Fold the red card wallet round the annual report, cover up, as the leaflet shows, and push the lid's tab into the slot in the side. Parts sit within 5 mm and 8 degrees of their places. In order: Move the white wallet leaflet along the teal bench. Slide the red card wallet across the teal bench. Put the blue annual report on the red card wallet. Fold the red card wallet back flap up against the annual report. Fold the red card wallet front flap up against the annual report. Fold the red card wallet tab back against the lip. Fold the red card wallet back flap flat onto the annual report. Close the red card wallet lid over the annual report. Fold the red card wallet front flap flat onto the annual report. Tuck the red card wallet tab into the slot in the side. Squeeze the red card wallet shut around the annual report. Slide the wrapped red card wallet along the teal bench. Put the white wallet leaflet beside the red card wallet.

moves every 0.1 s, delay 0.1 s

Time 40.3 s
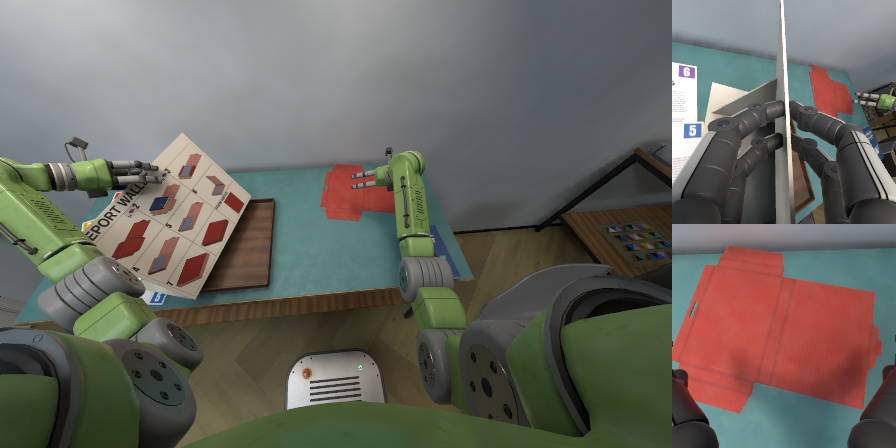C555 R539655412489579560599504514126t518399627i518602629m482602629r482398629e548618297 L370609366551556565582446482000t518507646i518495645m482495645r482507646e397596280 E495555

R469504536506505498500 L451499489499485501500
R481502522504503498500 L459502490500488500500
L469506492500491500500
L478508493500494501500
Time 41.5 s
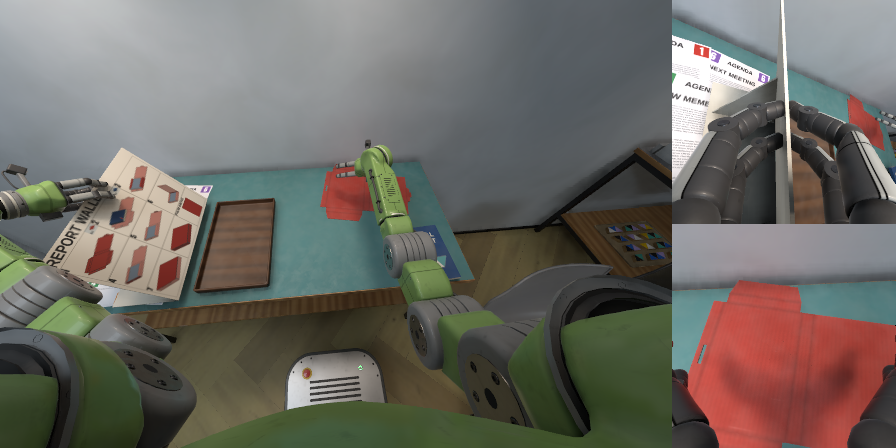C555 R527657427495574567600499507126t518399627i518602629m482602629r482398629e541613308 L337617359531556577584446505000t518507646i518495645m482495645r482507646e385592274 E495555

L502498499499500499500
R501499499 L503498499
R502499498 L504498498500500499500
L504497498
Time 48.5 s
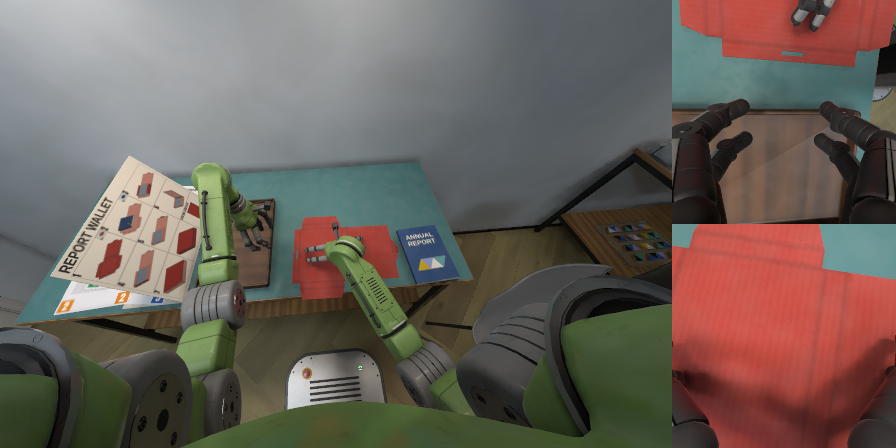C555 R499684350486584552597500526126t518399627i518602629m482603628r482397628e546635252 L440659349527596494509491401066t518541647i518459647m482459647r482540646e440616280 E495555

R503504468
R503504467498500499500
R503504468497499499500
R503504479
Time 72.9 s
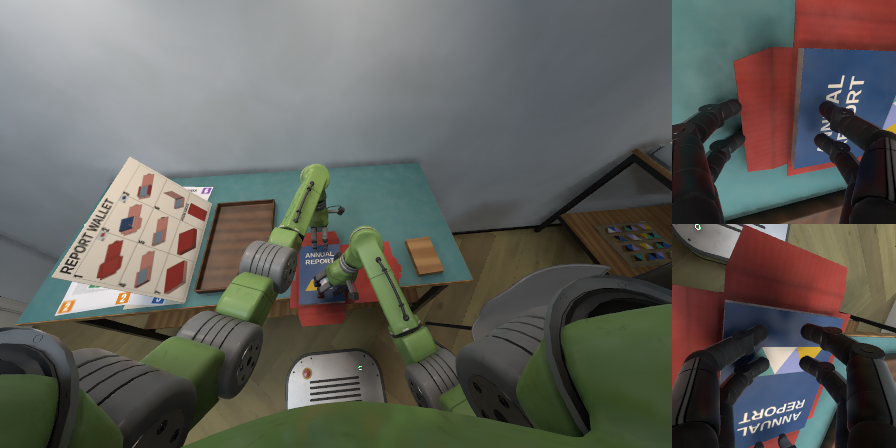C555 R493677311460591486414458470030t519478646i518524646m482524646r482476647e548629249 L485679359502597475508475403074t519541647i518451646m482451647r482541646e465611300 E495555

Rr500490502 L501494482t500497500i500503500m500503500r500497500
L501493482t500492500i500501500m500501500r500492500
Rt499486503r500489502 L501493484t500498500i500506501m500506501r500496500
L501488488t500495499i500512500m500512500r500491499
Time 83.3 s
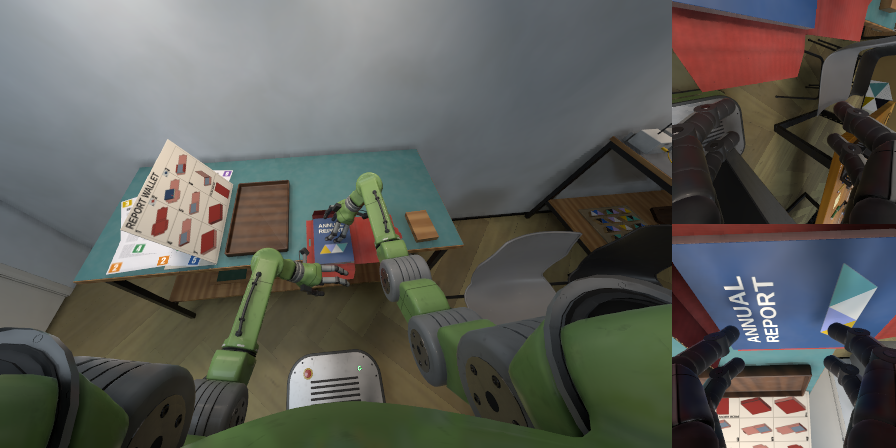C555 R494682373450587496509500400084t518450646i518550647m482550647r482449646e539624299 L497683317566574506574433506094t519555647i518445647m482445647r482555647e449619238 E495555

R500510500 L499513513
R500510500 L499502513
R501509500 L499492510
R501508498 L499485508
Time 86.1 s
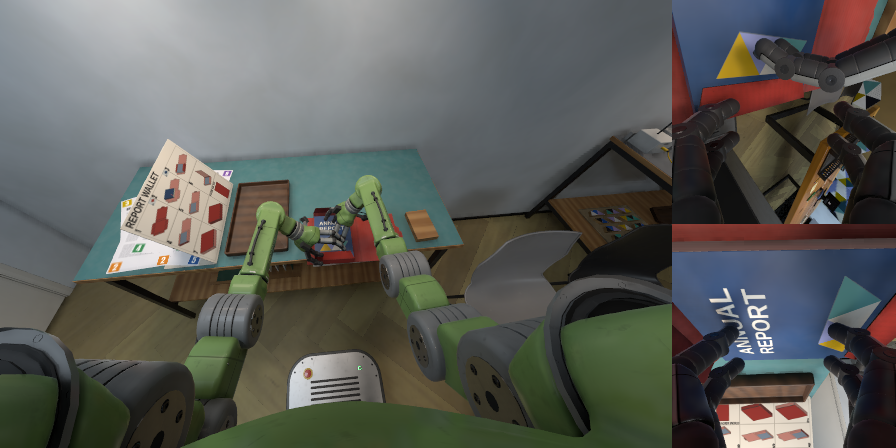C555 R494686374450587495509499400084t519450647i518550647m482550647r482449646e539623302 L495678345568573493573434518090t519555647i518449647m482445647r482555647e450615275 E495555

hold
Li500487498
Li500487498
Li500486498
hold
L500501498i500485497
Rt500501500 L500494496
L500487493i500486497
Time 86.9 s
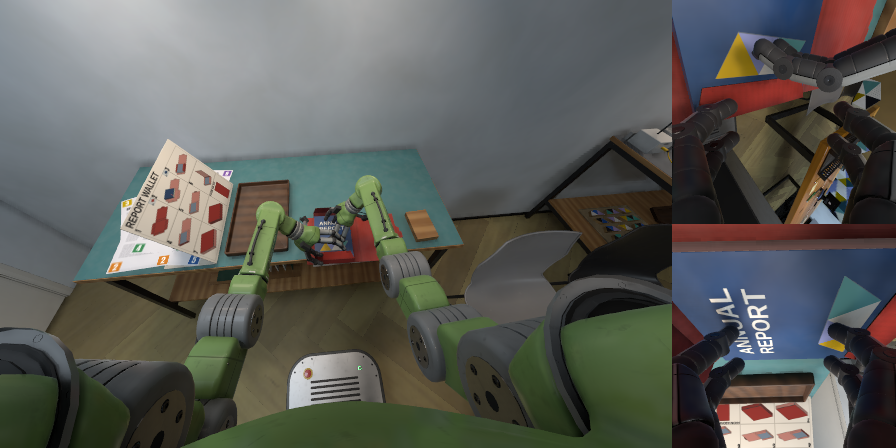C555 R494686374450587495508499400084t519450647i518550647m482550647r482449646e539623302 L495678346568573493573434518093t519555647i518446647m482445647r482555647e450615275 E495555

L497483487i500491498
L492484481501500500500i500495499
L479491482506501501500i500499500
L468500486510502501500i500503501
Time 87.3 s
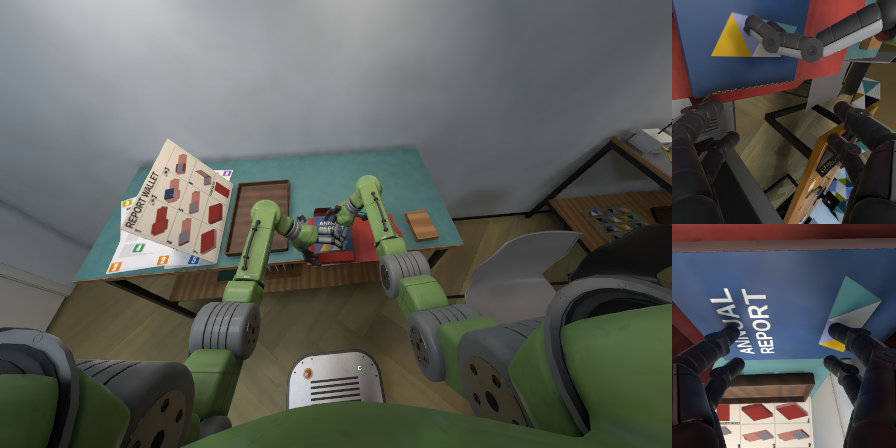C555 R495686374450587495508499400084t519450647i518550647m482550647r482449646e539623301 L493671341568573494573434518105t519555647i518434644m482445647r482555647e450613268 E495555

L465507490511502501500i500508502
L469514494509502501500i500509502
L481524498505501500500i500508501
L493533501
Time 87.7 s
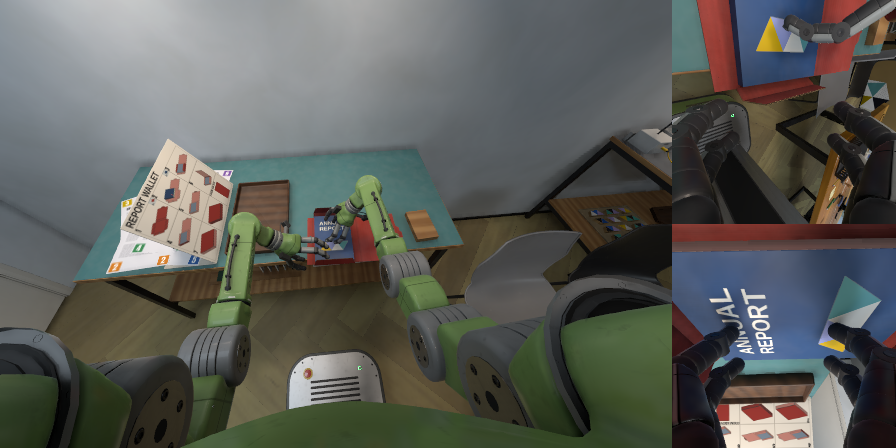C555 R495686374450587495509499400084t519450647i518550647m482550647r482449646e539623302 L479673337567574503574433506099t519555647i518440646m482445647r482555647e447615259 E495555

L499535503
Re501503496 L502531503e500515507
L510519502
Rt499500500 L518505501
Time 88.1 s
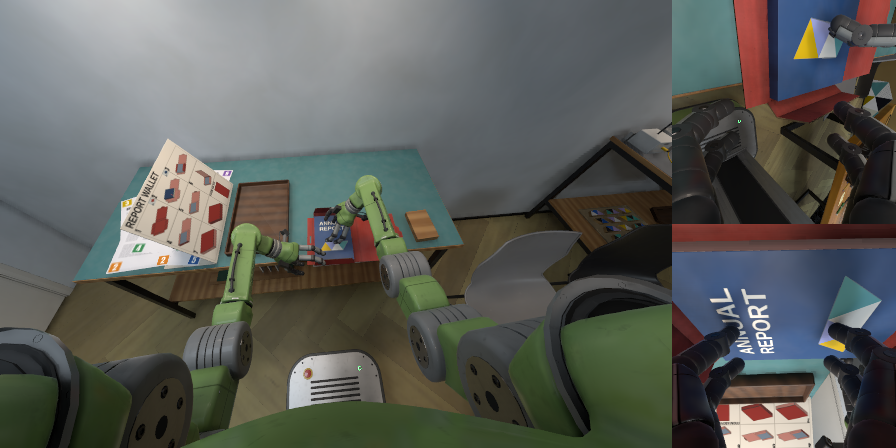C555 R495686374450587495509499400084t518450647i518550646m482550647r482449646e539623301 L478688338567574504574433505095t519555647i518445646m482445647r482555647e446621262 E495555

L515495500
L506490500
Rt500499500i500499502 L501488500
L500487500
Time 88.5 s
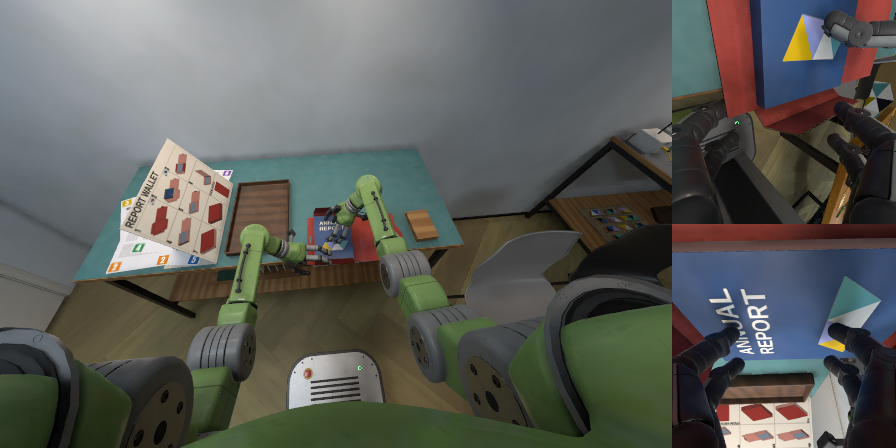C555 R495686374450587495509499400084t518450647i518550646m482550647r482449646e539622302 L483687338567574504574433505095t519555647i518444646m482445647r482555647e448621261 E495555

Rt501499500 L501489500
L504491501i500506501
Ri500499501 L506492501i500508501
L507493501i500510502
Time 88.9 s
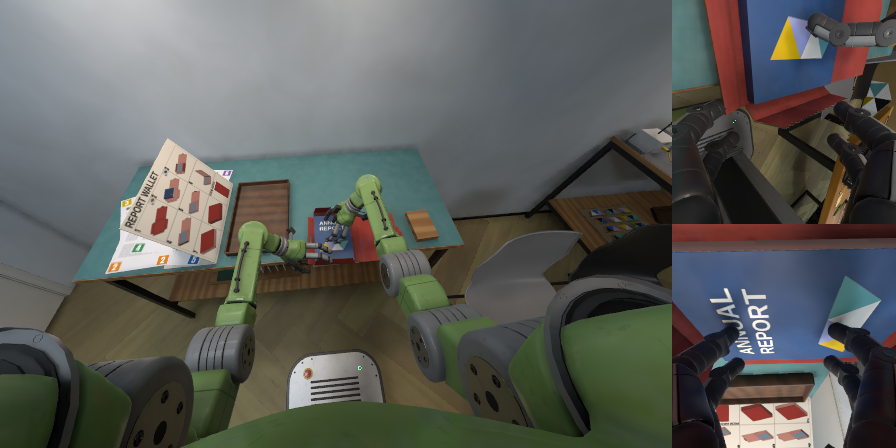C555 R495686374450587495509499400085t518450647i518550647m482550647r482449646e539622302 L484683338567574504574433505101t519555647i518438646m482445647r482555647e448620260 E495555

L508495501i500513502
L508497500i500515502
L506498500i500517502
Rt501501500 Li500518502
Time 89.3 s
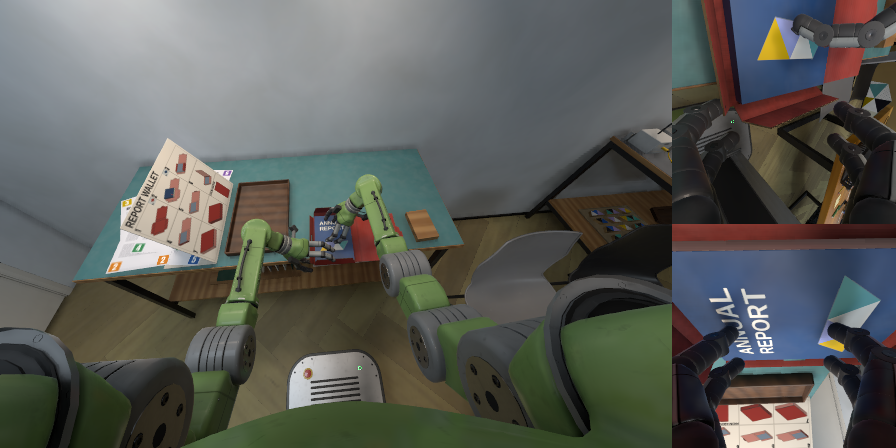C555 R495686374451587495509499400085t518449647i518550647m482550647r482449646e539622302 L486681339567574504574433506102t519555647i518437645m482445647r482555647e449619260 E495555

Li500518502
Li500518501
Li500518501
Ri500499500
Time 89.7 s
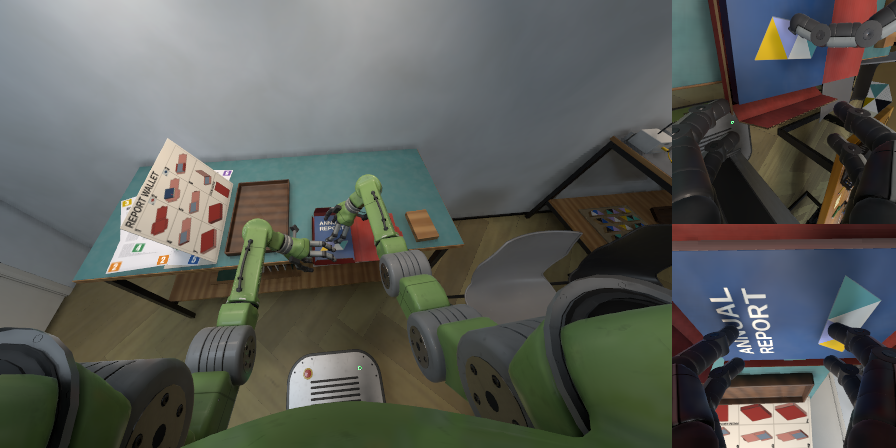C555 R495686374451587495509499400085t519450647i518550647m482550647r482449646e539622302 L487681339567574504574433506097t519555647i518442646m482445647r482555647e449619260 E495555

Rt500501500 Li500517501
hold
Ri500499501
hold
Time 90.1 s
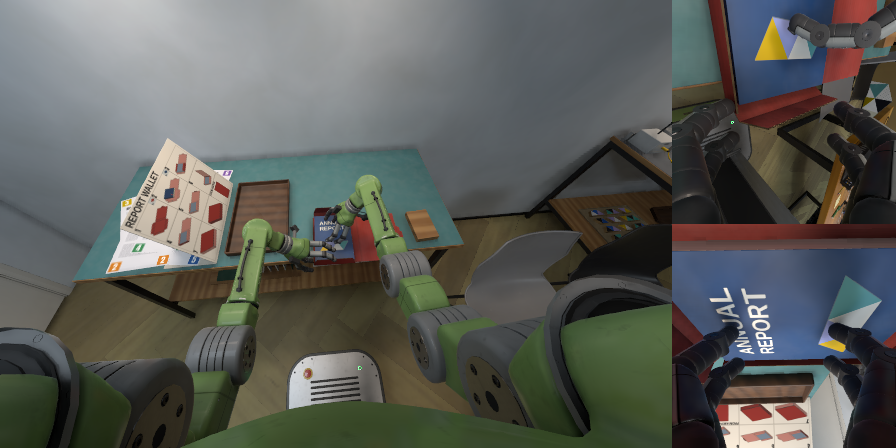C555 R495686374451587495509500400085t519450646i518550646m482550647r482449646e539622302 L487681339567574504574433506093t519555647i518446646m482445647r482555647e449619260 E495555

hold
Li500512501
Li500511501
Li500510501
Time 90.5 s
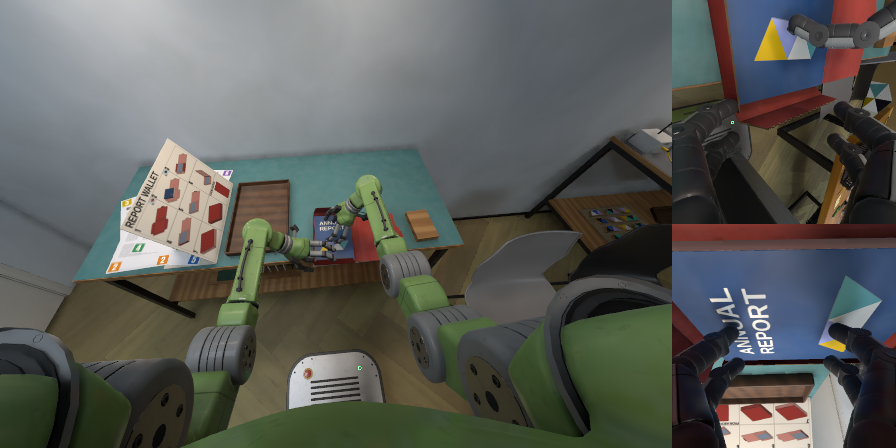C555 R495686374451587495509499400085t519450646i518550646m482550647r482449646e539622301 L487681339567574504574433506091t519555647i518448647m482445647r482555647e449619260 E495555

Li500509501
L501499499i500508501
L495494500
R502504497 L491489501501501500500i500507500
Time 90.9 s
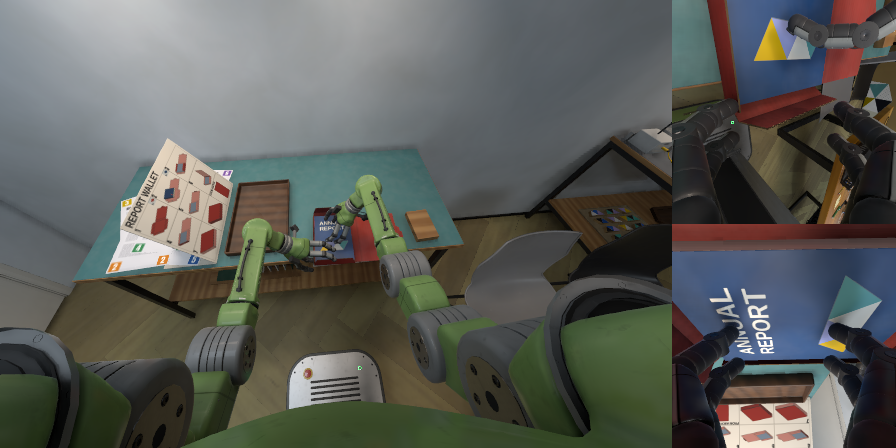C555 R495686374450587495509499400085t519450646i518550646m482550647r482449646e539622302 L487681339567574504574433505091t519555647i518449647m482445647r482555647e449619260 E495555

R506490500501501500500 L493488506504504500500i500504500
R512475503500503500500t500504500i500496501m500497500r500503500 L498490512507508500500i500498500
R518475500498508500500t500508500i500491500m500492500r500509500 L502491517510511500500i500492500
R522487492495513499500t500503500i500496499m500495500r500506500 L505492519512512501500i500492499
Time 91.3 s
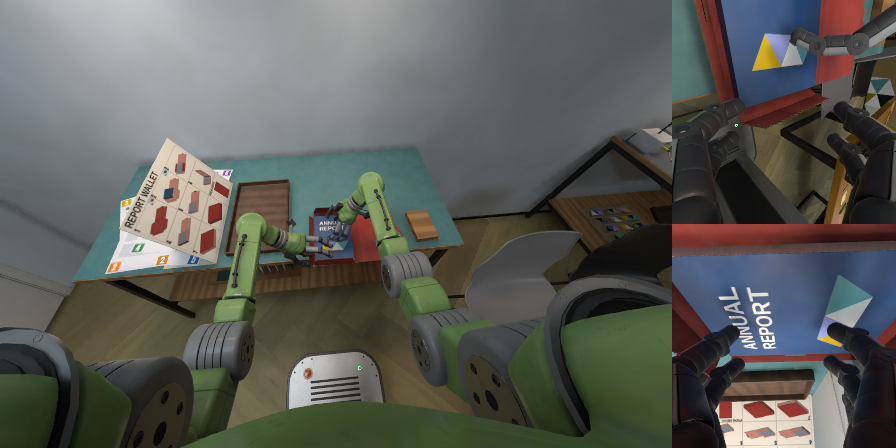C555 R497681374451587496507499400082t519451646i518549647m482549647r482450646e540622300 L484676341567574505574433497085t519555647i518454648m482445647r482555647e448617262 E495555

R525497487492515499500t500512499i500483498m500481498r500519499 L506492520512512501500i500494499
R526501486492516499500t499500500i500498500m500497500r500503500 L506492519512512500500t500502500i500495499m500498500r500502500
R526503486491517498500t500501500i500498500m500498500r500502500 L505493518512513500500t500505500i500493500m500495500r500505500
R526503486491517498500t500502500i500499500m500499500r500501500 L504496516513513501500
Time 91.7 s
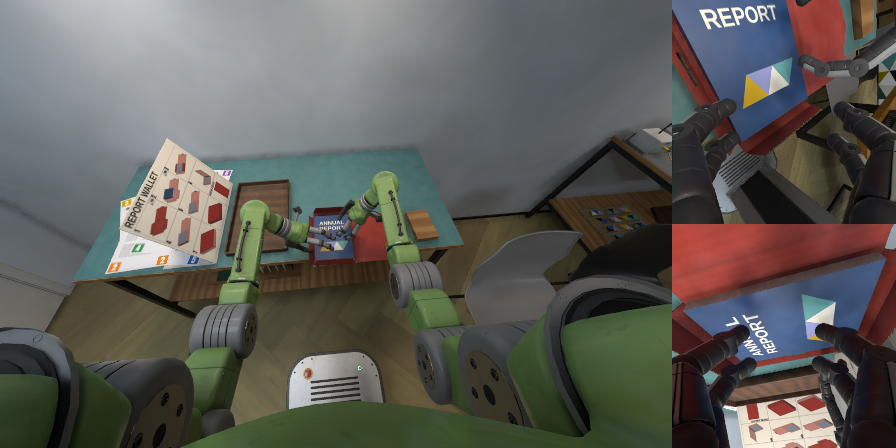C555 R506678371451587498488491401062t519460646i518538646m482537646r482463646e544624294 L486673349567574505572436475093t519555647i518446647m482445647r482555647e448617270 E495555

R526503486492517498500t500503500i500501500m500501500r500499500 L503499513513512501500
R526503485492516498500t500502500 L502501510512512500500
R525502486491516498500 L502503508512512500500
R525502486491517498500 L501504507513512500500
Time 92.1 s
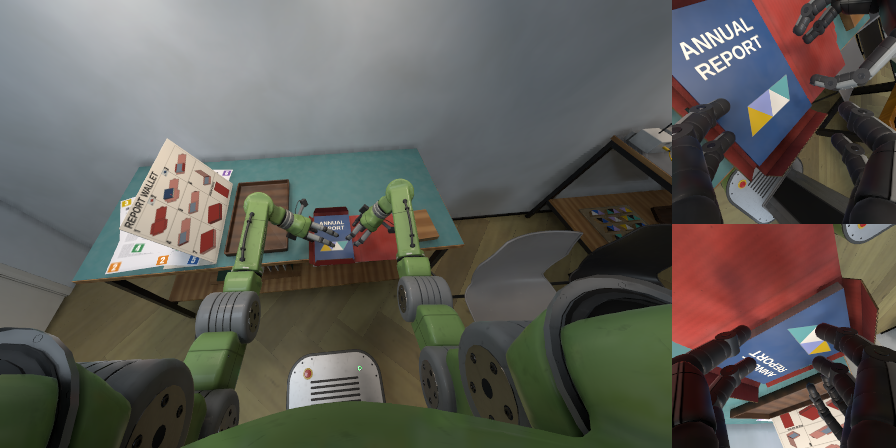C555 R519679364454589500460479411061t518461646i518538647m482538646r482462646e548625287 L487672357568573505564444447104t519560647i518440647m482441647r482559647e448617276 E495555

R526503486491517498500 L501504506513512500500
R526503486492516498500 L501504506512513501500
R526502486492516498500 L502504507512513501500
R526502486491517498500 L501504507512512500500
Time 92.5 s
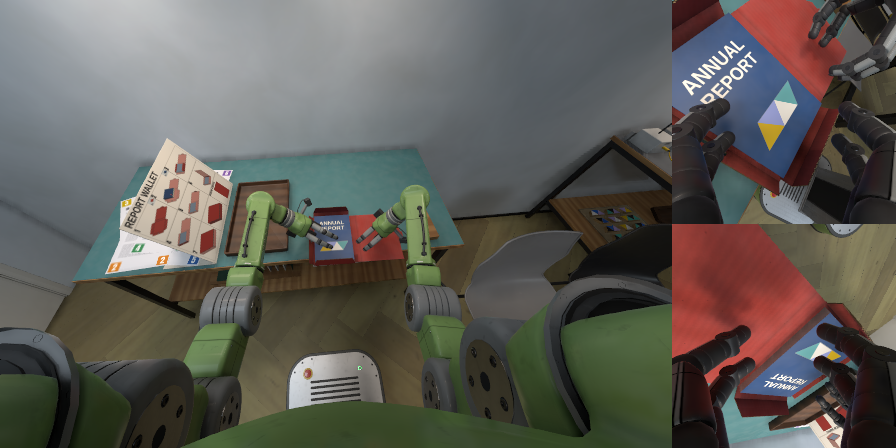C555 R531681359456590500438470428062t518461646i518539647m482539646r482461646e551626281 L488674360569572505552456426104t519560647i518440647m482440647r482559647e448619280 E495555

R526503486491517498500 L501504506512512500500
R526503486492517498500 L501504507513512500500
R525503486492516498500 L501504507513512501500
R525502486492516498500 L501504506512512501500
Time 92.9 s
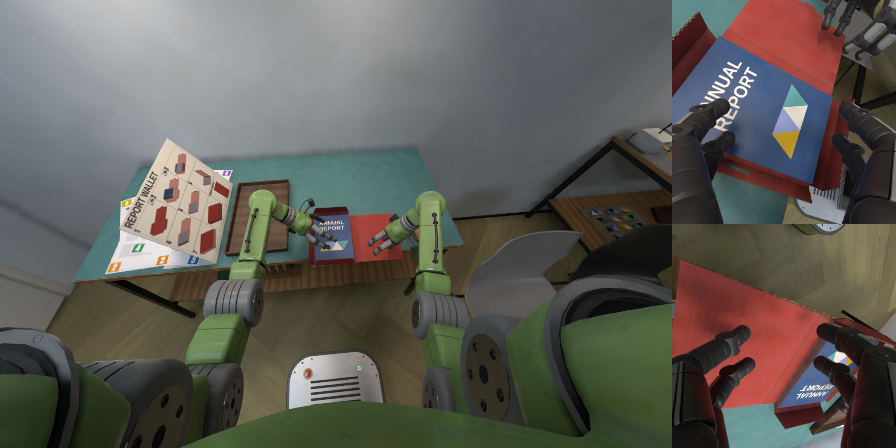C555 R542682353458591500421464451062t518461646i518539647m482539646r482461646e553625277 L489676364570571506536472411104t519560647i518440647m482440647r482559647e448620284 E495555

R526502486491517498500 L501504506512513500500
R526503486491517498500 L501504507512513500500
R525503487492517497500 L501504507512512501500
R523502487492515497500 L501504506512511501500
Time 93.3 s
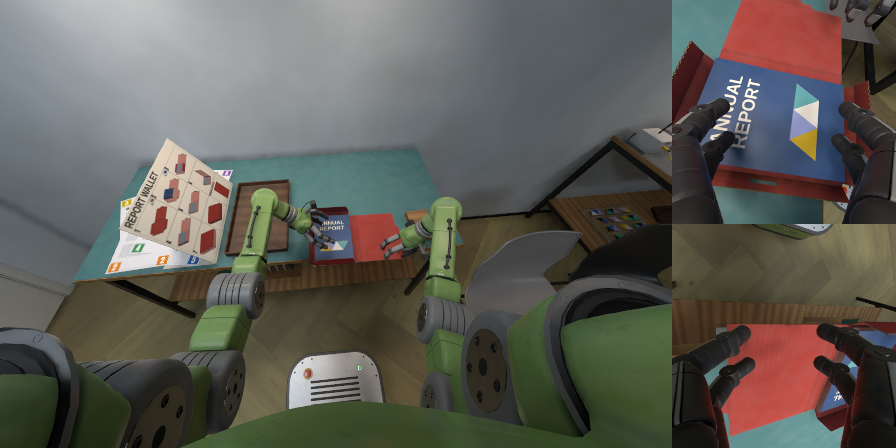C555 R554683347461592499411461477062t518461646i518539647m482539646r482461646e556624274 L489678367571571505518489402104t519560647i518440647m482440647r482559647e448620288 E495555

R515501491495509499500 L501502503507507500500
L500500500
hold
hold
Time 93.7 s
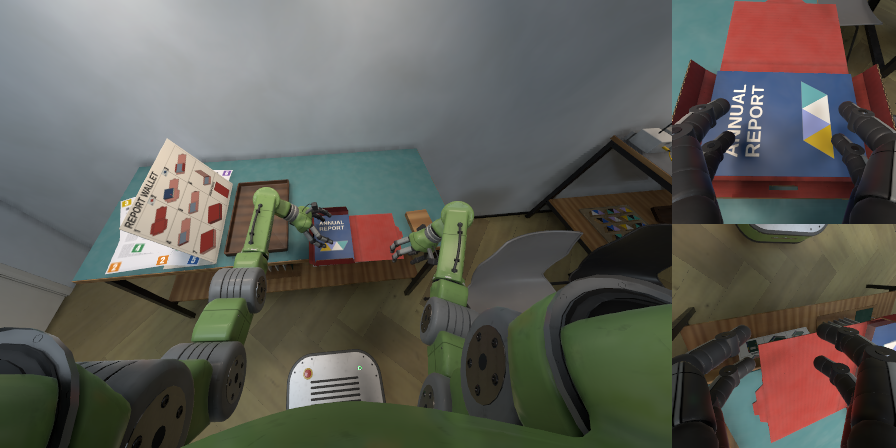C555 R560684344462592498408462494062t518461646i518539647m482539646r482461646e557623273 L490679369571571504507500400104t519560647i518440647m482440647r482559647e448620290 E495555

hold
L500499499501500500500
R499507499 L500502499
R499520499 L500507499
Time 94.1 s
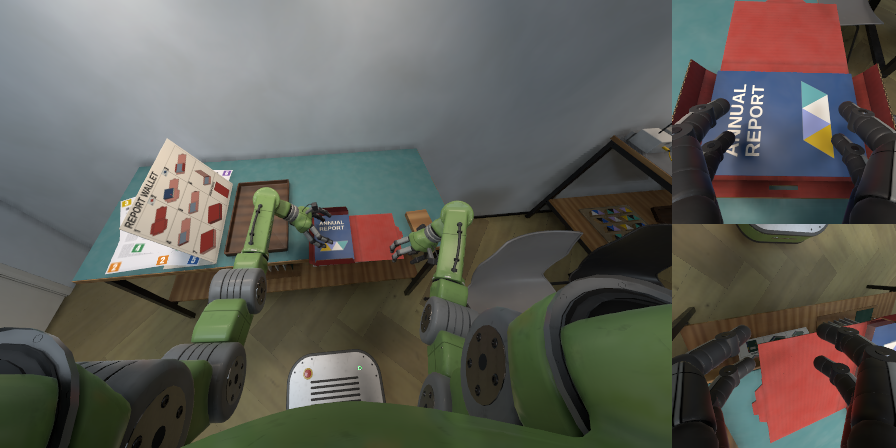C555 R560685344462593498408462493062t518461646i518539647m482539646r482461646e557623273 L490679369571571505507500400104t519560647i518440647m482440647r482559647e448620290 E495555

R496525499 L500510499
R490519498 L500510499
R487507498 L499511498
R489496497 L499510498
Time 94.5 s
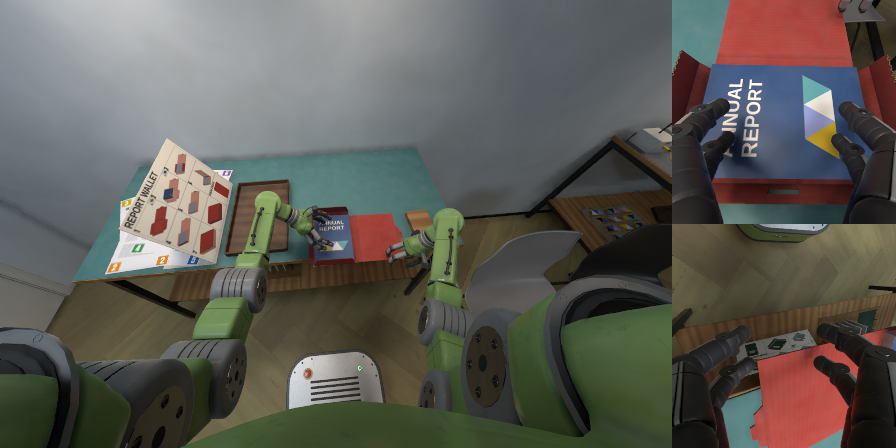C555 R557693343462592497408462493062t518461646i518539647m482539646r482461646e556626273 L490684369571571505507500400104t519560647i518440647m482440647r482559647e448621290 E495555

R494488499 L499508498
R497486499
R499488506 Lm500499500r500499500
R498494517
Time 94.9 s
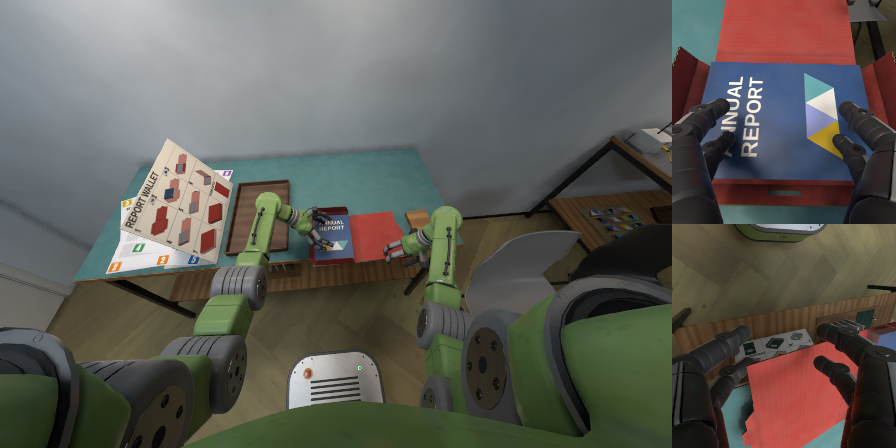C555 R555689344462593498408462493062t518461646i518539647m482539646r482461646e555626273 L490685370571570505507500400104t519560647i518440647m482441647r482560646e448621293 E495555

R499499524
R500500526 Lm500499500
R502499524 Lm500498500
R504499521 Lr500498501
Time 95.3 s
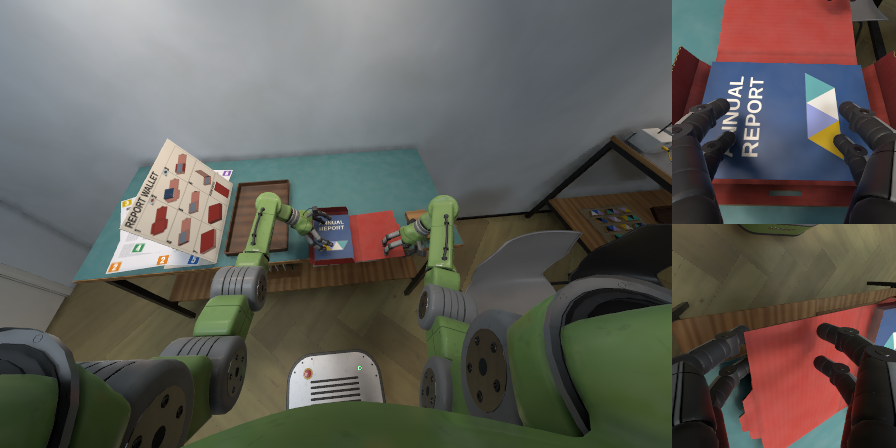C555 R555688354462592497408462493063t518461646i518539647m482539646r482461646e557624281 L490685370571570506507501400104t519560647i518440647m482441647r482561646e447621292 E495555

R505499520498500498500
R504499519493500496500 Lm500497500r500497502
R503499520489500494500
R501500520487500492500
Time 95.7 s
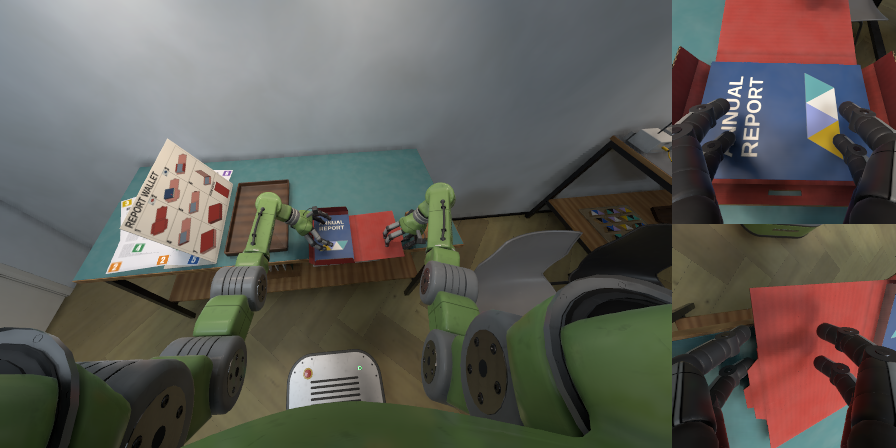C555 R557688363465593490407465496063t518461646i518539647m482539646r482461646e559619293 L490685370571571505507500400104t519560647i518440647m482441647r482561646e447621292 E495555

R500500518489499493500 Lr500497501
R500500514
R499501509499499495500r500498501 Lm500497499
R496503503501498489500 Lm500496499
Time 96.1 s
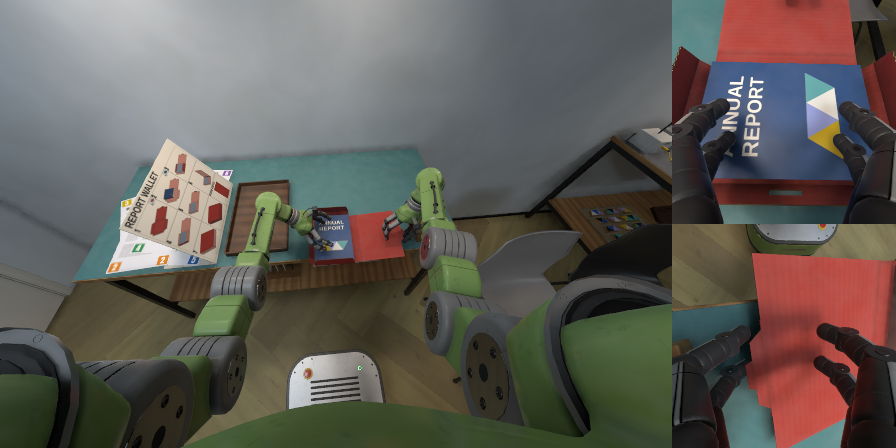C555 R558689369473594478404472499063t518461646i518539647m482539646r482463646e560610310 L490685370571570505507500400104t519560647i518440647m482441647r482561647e448621292 E495555

R493505500502497484500r500497501 Lr500496501
R493506498502496482500r500497501
R493506498502496483500r500497501
R493505498501497485500
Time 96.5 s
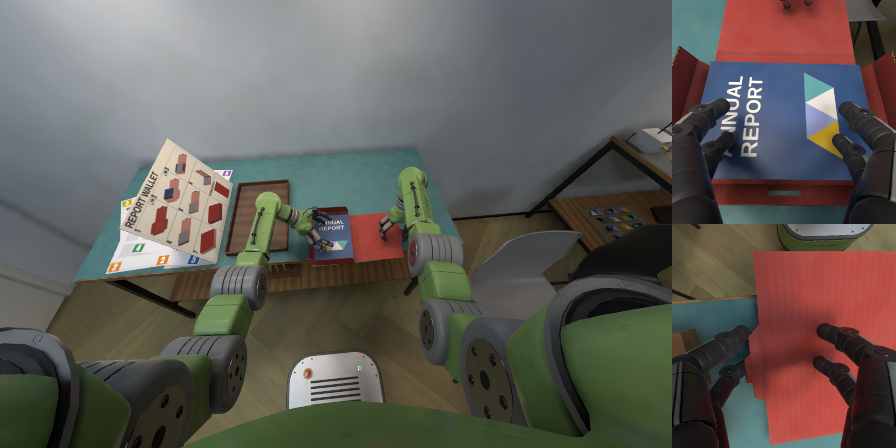C555 R557690370493597479400492495064t519460646i518539647m482538646r482460647e554613308 L490685370571571505507500400104t519560647i518440647m482440646r482560647e448621292 E495555

R494503498500498490500m500502501r500501500
R495502497500499495500m500504502r500503499
R496502498r500504499
R495502498499499500500m500507502r500505499 Lm500497500
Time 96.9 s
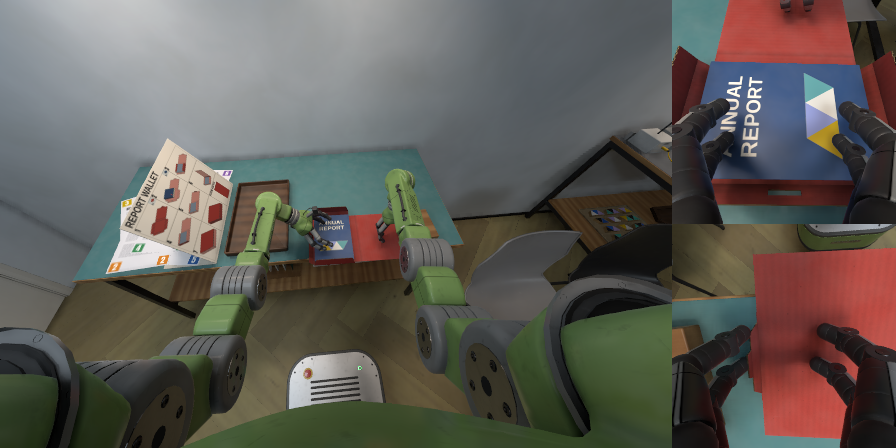C555 R555690370507598481400506492063t519461646i518539647m482534645r482456648e549614306 L490685370571570505507500400104t519560647i518440647m482440646r482560647e448621293 E495555

R494502498499500501500m500509502r500506499
R493501498499500502500m500511502r500507499
R494501498m500511502r500508499 Lr500496500
Rm500510501r500508499
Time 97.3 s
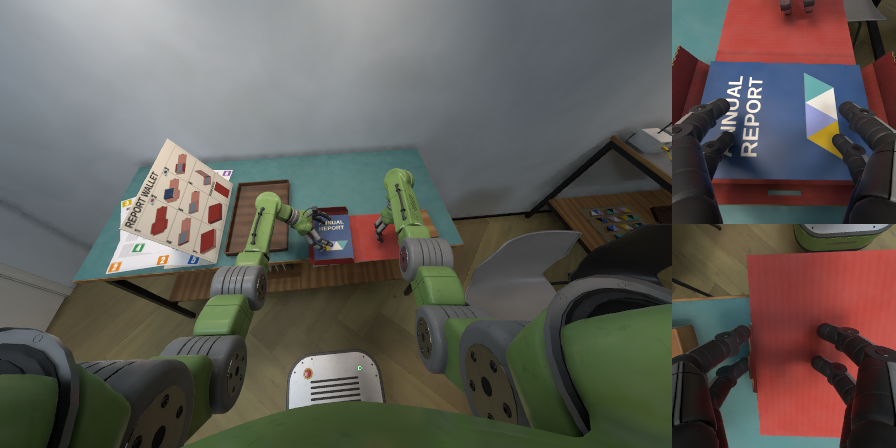C555 R553690370506598480400504492063t519461646i518539647m482537647r482457647e548614307 L489685370571571505507500400104t519560647i518440647m482440646r482560647e447621292 E495555

R500502498r500508500
R505501499r500508500 Lr500496501
R508501499r500508500 Lm500498500
R510500499
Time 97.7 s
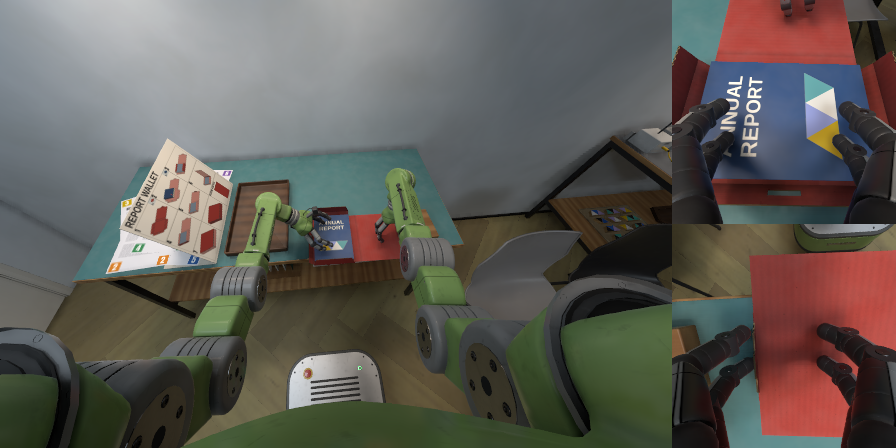C555 R555690370505598480400504492063t519461646i518539647m482544647r482462647e549614307 L490685370571571505507500400104t519560647i518440647m482440646r482560646e448621292 E495555

R510497499500500500500t500505500i500494500m500494500r500501500
R508492500t500511500i500489500m500490499r500497500 Lr500496502
R508490500504500502500t500512500i500488500m500490499
R512493500509501505500t500510500i500489500m500488499
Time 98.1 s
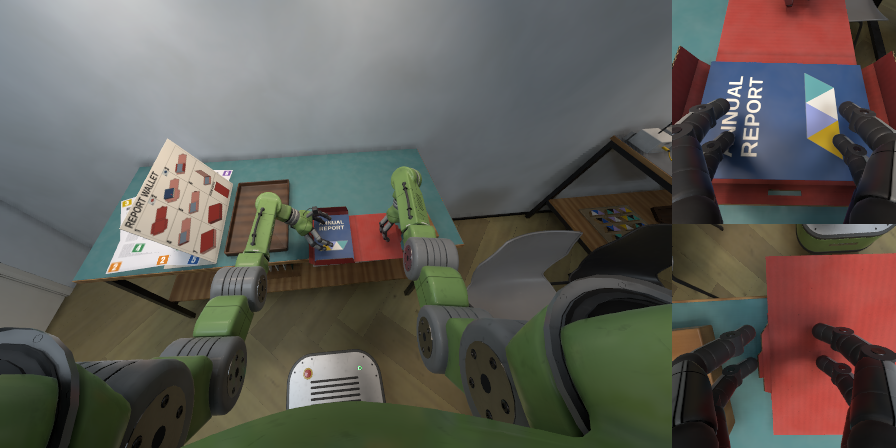C555 R559688370504598481400503492049t519468646i518533647m482540647r482463647e551614306 L490685370571570505507500400104t519560647i518440647m482440647r482561646e448621292 E495555

R515495500511501507500t500505500i500495500m500488500
R516496500512501508500t500503500i500496500m500488500 Lr500495501
R512498500510500506500t500505499i500492498m500494499r500510499
R505499500t500501500i500499500m500499500r500502500
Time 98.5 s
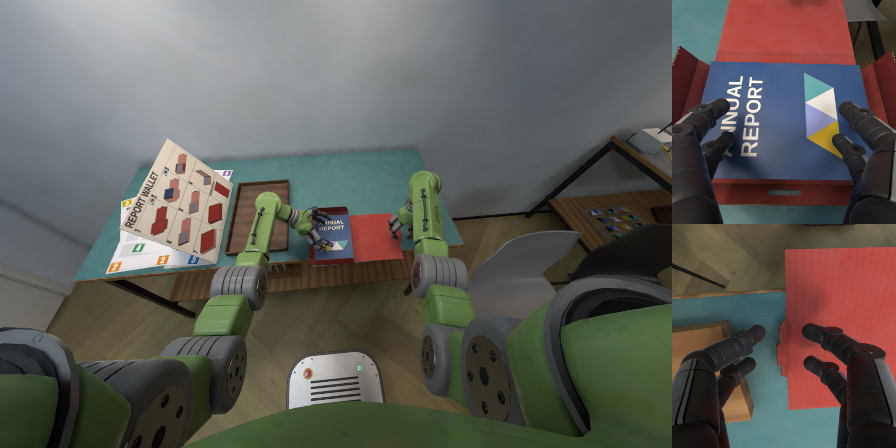C555 R565686370494600497400494493033t519476646i518525647m482527646r482462647e555618297 L490685370571570505507500400104t519560647i518440647m482440647r482560647e448621292 E495555

Rm500498500r500506500
Rr500504501
Rr500509500
R501502500500500503500t500504500i500495500m500496500r500512500
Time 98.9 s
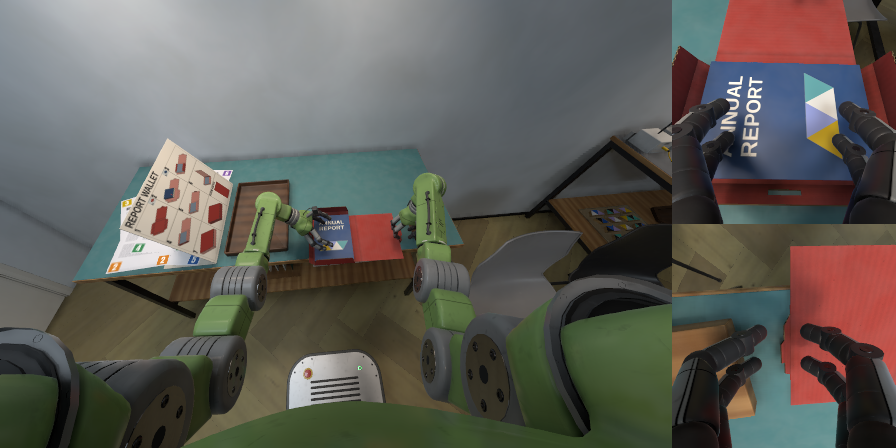C555 R565686370493600499401493492031t519477646i518524647m482524646r482469647e556619295 L490685370571570505507500400104t519560647i518440647m482440647r482560646e448621292 E495555

R503505500500500509500i500495500m500496500r500512500
R503506500499500509500t500504500i500495500m500496500r500505500
R501507500499500505500t500501500i500499500m500498500r500502500
R499508500t500506498i500491497m500491498r500509497
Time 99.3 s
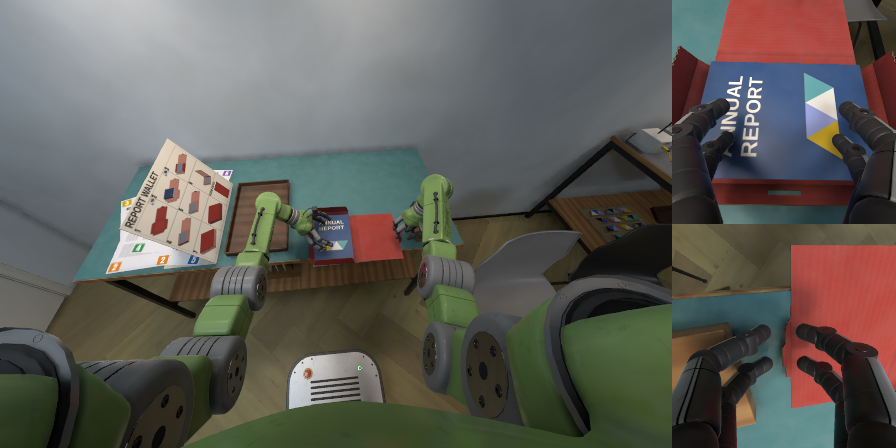C555 R566688371483599499402483492023t519481646i518519647m482520646r482480647e559619297 L490685370571571505507500400104t519560647i518440647m482440647r482560646e447621292 E495555

R498508499t500501500i500499500m500499500r500502500 Lm500498500
R498505500t500502500i500495499m500496499r500505499
R498502500t500498501i500503501m500502501r500498501
hold
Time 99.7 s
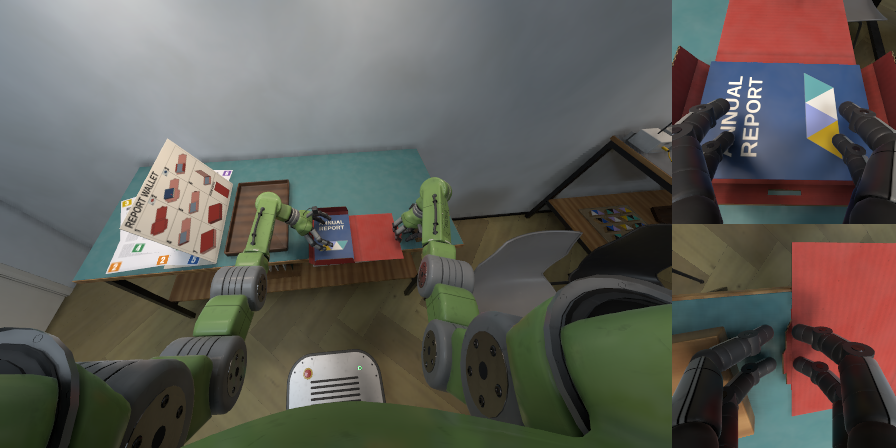C555 R566691371482598498402482492016t519483646i518515646m482516646r482484646e559620297 L490685370571571505507500400104t519560647i518440647m482440647r482560646e448621292 E495555

Ri500503501
Rt500504501i500497501m500496501r500504501
Rt500504500r500504500
R500500500t500505500i500495500m500495500r500505500
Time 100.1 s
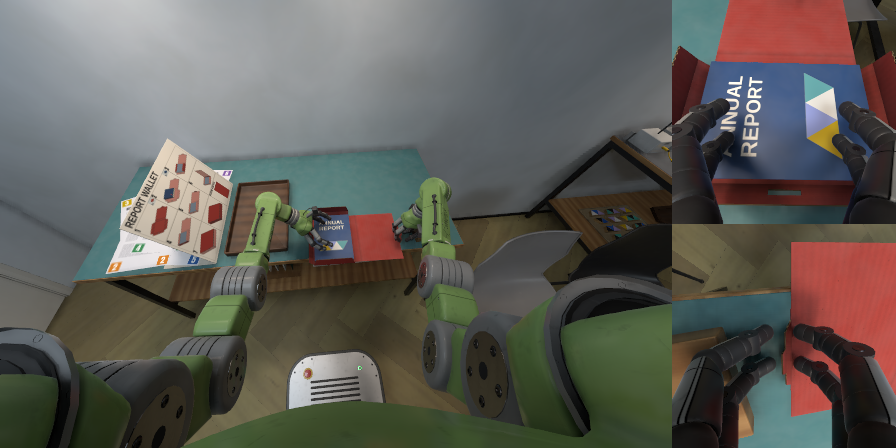C555 R565691370483598499402482492016t519484647i518516647m482516647r482485647e559620297 L490685370571571505507500400104t519560647i518440647m482440647r482560646e448621292 E495555

Rt500505500i500494500m500494500r500506500
Rt500505500i500494500m500494500 Lm500499500r500495502
Rt500505500i500494500m500494500r500505500
Rt500505500i500494500m500494500r500506500
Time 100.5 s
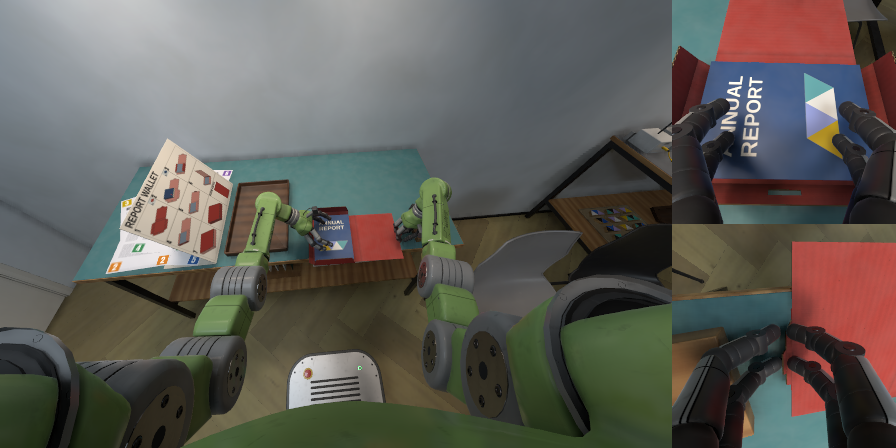C555 R566691370483598499402482492004t519490647i518510647m482510647r482490647e559620297 L490685370571571505507500400104t519560647i518440647m482440647r482560647e448621292 E495555

Rt500505500i500499499m500499499r500501499
Rt500504498i500491496m500491496r500509496
Rt500510493i500481489m500481489r500520489 Lr500495501
R499500500500500496500t500517489i500471482m500471482r500530482
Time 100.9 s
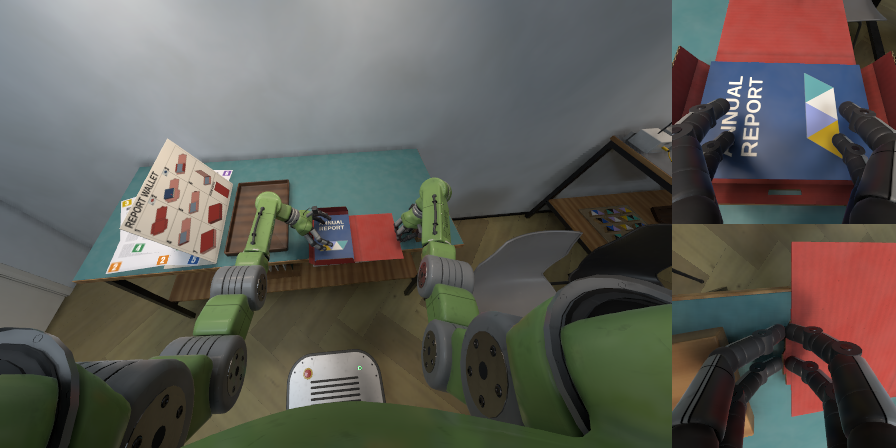C555 R566691370482598499402482493000t519496646i518507646m482507647r482492647e559620297 L490685370571571505507500400104t519560647i518440647m482440647r482560647e448621292 E495555

R498501500501500489500t500515491i500470481m500470481r500531481
R498501500501500485500
R498502499501500483500
R498504499501500483500
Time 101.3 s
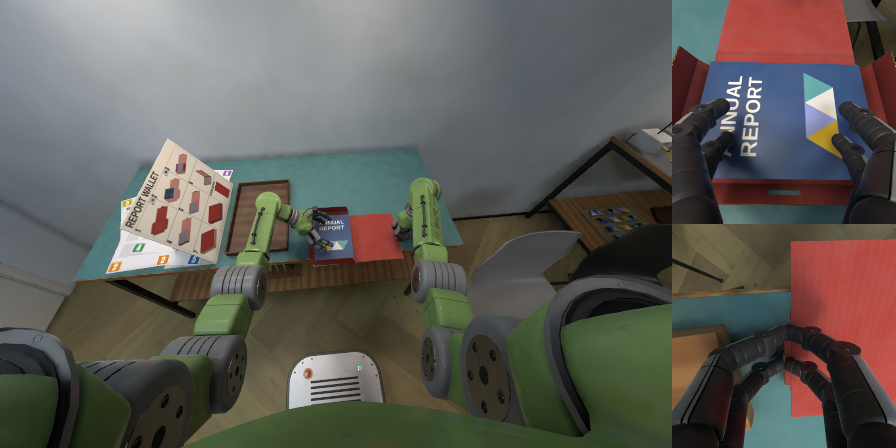C555 R565691371498600500400498493000t519498644i518506646m482506646r482494646e556621296 L490685370571570505507500400104t519560647i518440647m482439647r482560647e448621293 E495555

R498505499501500483500t500515491i500470481 Lr500495500
R499506499501500482500
R499507499501501482500
R500508499501501483500 Lr500496501
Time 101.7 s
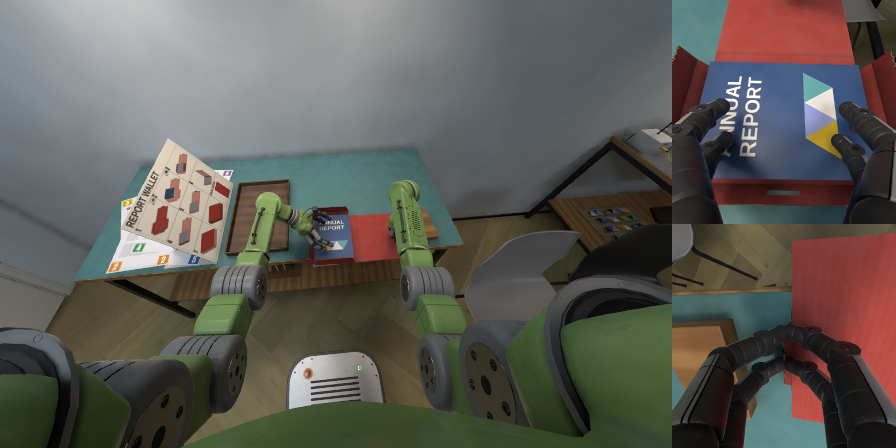C555 R564690371523597502403523493000t519497644i518507646m482506646r482494646e550623294 L490685370571570505507500400104t519560647i518440647m482439646r482559646e448621293 E495555

R500508499501500483500 Lm500501500
R501508499501500482500t500512493i500475485m500475486r500525485
R501507499501500482500t500513493i500474485m500475485r500526484 Lm500501500r500496501
R500504499501500487500m500478487 Lr500496501
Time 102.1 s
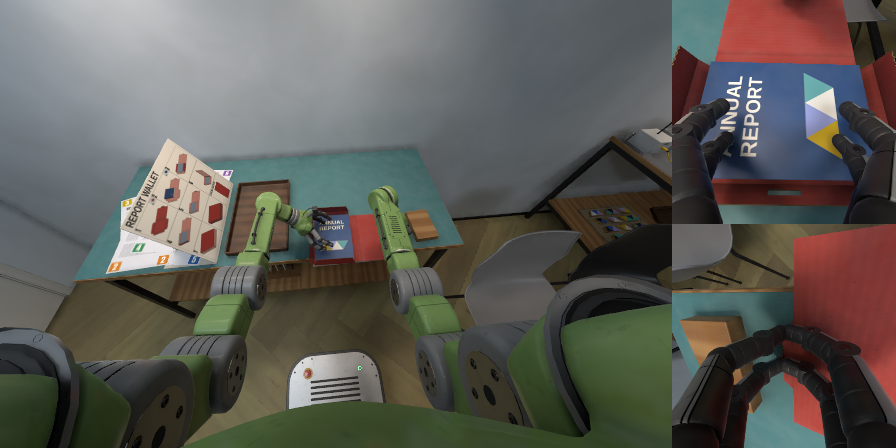C555 R564692371547588504412547494000t519497644i518506646m482502644r482495646e544625293 L490685370571570505507500400104t519560647i518440647m482440646r482560646e448621293 E495555

R499504499500500494500t500514492i500474484r500526484
R500502499t500512493i500476486m500481489r500523486
R501501499t500504498i500489494m500493496r500512493 Lm500501501
R502498499500500503500t500494501i500503499m500507501r500498498 Lr500495502
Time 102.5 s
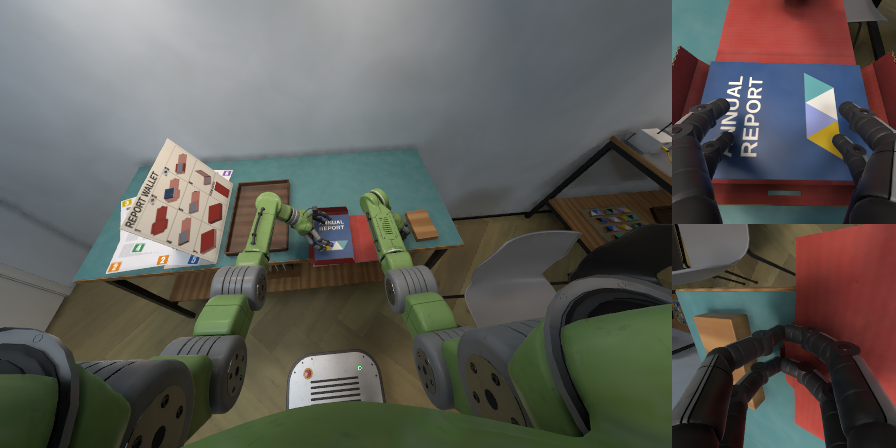C555 R564691371554584504416554494000t519496644i518506646m482502644r482493646e541625294 L490685370571570505507500400104t519560647i518440647m482440646r482560646e448621292 E495555

R503495499500500508500t500490503i500508501m500512503r500494500
R503492499499500513500t500492502
R503492500499500514500t500495501
R503493501499500514500
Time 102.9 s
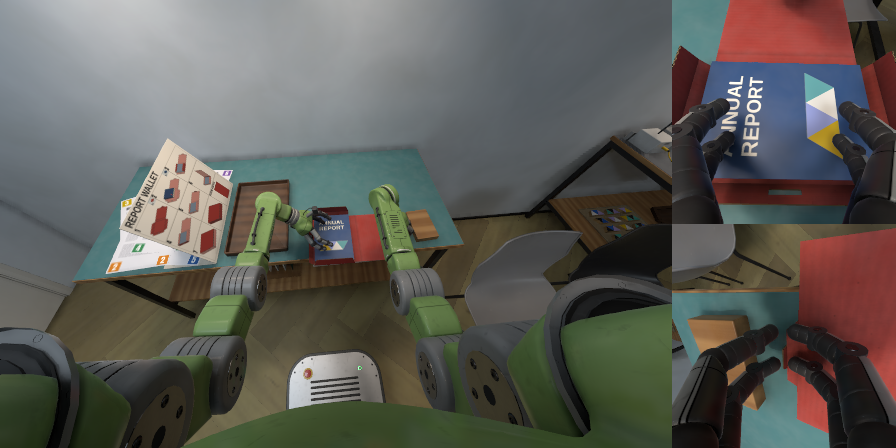C555 R565689370542591503409542494010t519487647i518512646m482513647r482488646e544625292 L490685370571570505507500400104t519560647i518440647m482440647r482560647e448621292 E495555

R502493500499500515500m500501500e511498501
R502494500499500515500e511498502
R502494500499500514500
R497494501497500513500t500494500i500506500m500505500r500494500
